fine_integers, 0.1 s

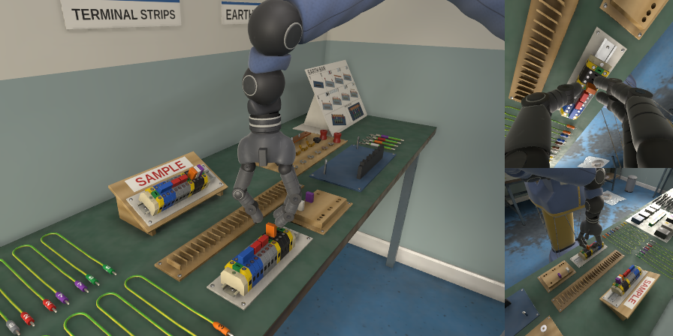R 576 -168 96, -10 2 -100, -85 -53 7, 22, tips 0 -24 177, 15 18 177, -15 24 178. Camera 203 308 473, 60 -68 -41, -75 -66 1
57613,-16825,9561,27145,-15144,-1472,2228,0,-2374,17667,1517,1771,17681,-1517,2436,17822

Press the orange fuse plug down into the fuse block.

59741,-16071,11050,26958,-15973,-602,6613,0,-4774,17667,1517,4571,17781,-1517,4837,17822
